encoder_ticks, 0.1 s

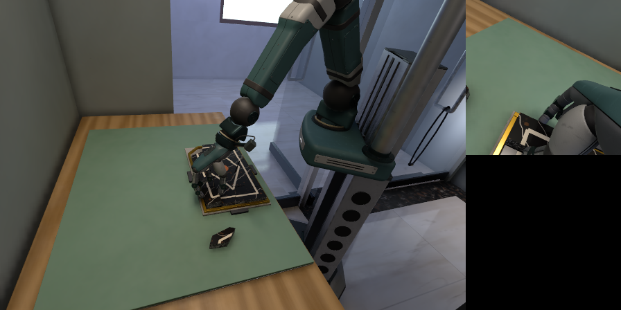R joints -46 27 122 -1 29, 387 387 49, -23 18 -96, 91 39 -15, 23, tips 15 20 124, 15 72 125, 6 45 63. Torso joints 629. Base. Camera 261 866 515, 13 -82 -56, -97 -23 11
1520,2358,3436,2040,2380,23,15,20,124,15,72,125,6,45,63,629,0,0,2048

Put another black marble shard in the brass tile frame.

1520,2362,3436,2035,2380,8,16,28,123,16,65,124,6,45,63,629,0,0,2048
